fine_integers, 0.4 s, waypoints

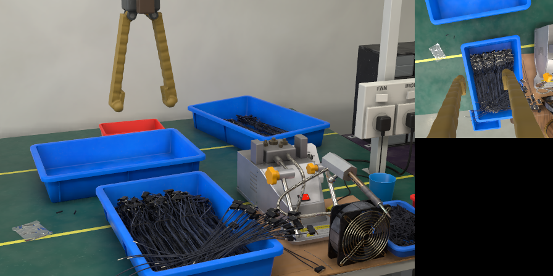R 577 477 306, -1 1 -100, 2 -100 -1, 91. Camera -637 766 642, 89 -32 -32, -34 -94 0
57734,47661,30641,-31297,-360,160,9130

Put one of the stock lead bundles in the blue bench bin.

69208,38201,28280,-31355,-1008,-22,4883
